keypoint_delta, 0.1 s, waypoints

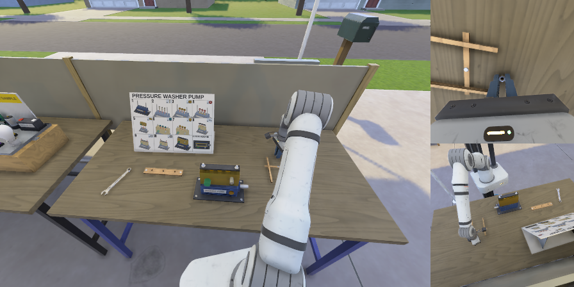R 345 690 663, 0 100 -1, -18 0 98, 12. Base. Camera 703, 0 67 74, 100 0 0

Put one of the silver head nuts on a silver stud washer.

R498490499498500512502500489 B500500500
